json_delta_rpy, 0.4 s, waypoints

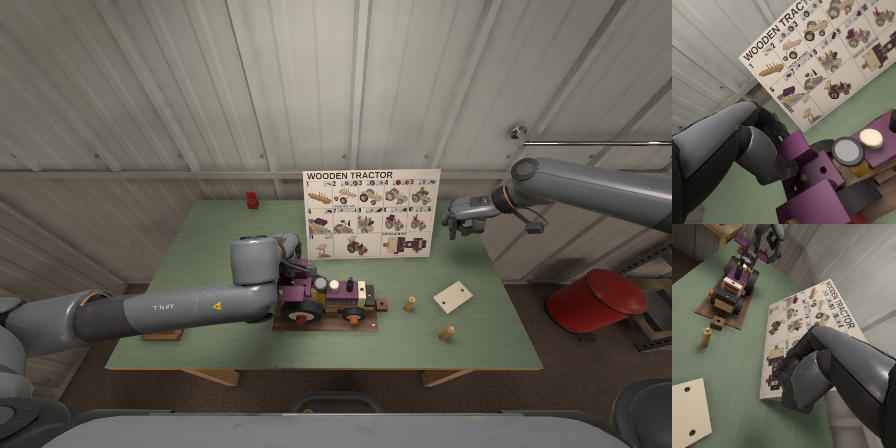R 522 -322 1013, 0 0 -100, 34 94 0, 0, tips 24 44 81, 23 47 124, 6 44 75, -13 40 67. L 434 110 1001, -1 -1 -100, -100 3 1, 32, tips 17 -23 123, 26 -71 125, 6 -71 124, -14 -43 57. Base. Head 0 50. Camera 127 0 1527, 64 0 -77, 0 -100 0

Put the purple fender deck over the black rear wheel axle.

{"right": {"position": {"x": 0.1, "y": -0.1, "z": -0.1}, "thumb": {"thumb_x": -0.3, "thumb_y": -0.5, "thumb_z": -0.6}, "index": {"index_x": 0.0, "index_y": -0.8, "index_z": -0.3}, "middle": {"middle_x": 0.0, "middle_y": 0.4, "middle_z": 0.3}, "ring": {"ring_x": 0.1, "ring_y": -0.7, "ring_z": 0.2}}, "left": {"position": {"x": 0.2, "y": -4.1, "z": -18.7}, "rotation": {"roll": 0.5, "pitch": 0.5, "yaw": -0.5}, "grip": 0.18, "thumb": {"thumb_x": 1.9, "thumb_y": -17.5, "thumb_z": -4.0}, "index": {"index_x": -1.0, "index_y": 8.5, "index_z": -1.7}, "middle": {"middle_x": 0.0, "middle_y": 7.8, "middle_z": -2.3}, "ring": {"ring_x": 0.1, "ring_y": 0.4, "ring_z": 0.0}}, "base": {"forward": 0.1, "left": 0.0, "turn_left": 0.0}, "head": {"pan": 0.0, "tilt": 0.1}}
